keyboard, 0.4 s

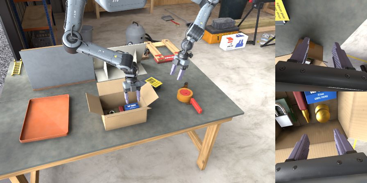R -20 835 982, 7 98 -19, 95 -1 31, 61. L 252 752 1130, -22 97 -13, 52 0 -85, 57. Base. Camera 999, 1 62 79, 100 -1 0

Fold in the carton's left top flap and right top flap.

R> a89 r33 s25 i3 j1 z33 L> a52 f18 s5 e5 x57
